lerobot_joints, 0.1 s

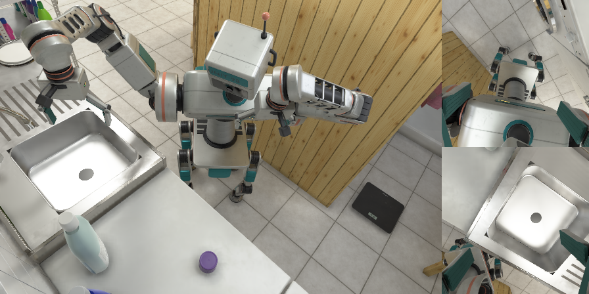R joints 44 146 9 82 -87 139 130, 484 -490 289, -1 0 -100, 0 -100 0, 144. L joints 169 13 -79 76 -106 163 -168, 461 55 271, -32 -1 -95, 1 -100 1, 144. Torso joints 65. Camera 1070 -173 947, -61 11 -79, 5 99 10
{"right_j1.pos": 44.4, "right_j2.pos": 146.2, "right_j3.pos": 8.5, "right_j4.pos": 81.8, "right_j5.pos": -86.7, "right_j6.pos": 138.6, "right_j7.pos": 129.5, "right_grip.pos": 100, "left_j1.pos": 168.9, "left_j2.pos": 12.6, "left_j3.pos": -79.2, "left_j4.pos": 75.5, "left_j5.pos": -105.8, "left_j6.pos": 163.4, "left_j7.pos": -168.2, "left_grip.pos": 100, "t1.pos": 64.9}

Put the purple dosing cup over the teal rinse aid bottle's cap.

{"right_j1.pos": 46.2, "right_j2.pos": 146.8, "right_j3.pos": 8.0, "right_j4.pos": 81.9, "right_j5.pos": -87.1, "right_j6.pos": 139.4, "right_j7.pos": 128.6, "right_grip.pos": 100, "left_j1.pos": 169.5, "left_j2.pos": 12.5, "left_j3.pos": -79.3, "left_j4.pos": 75.4, "left_j5.pos": -106.0, "left_j6.pos": 163.7, "left_j7.pos": -168.5, "left_grip.pos": 100, "t1.pos": 60.9}
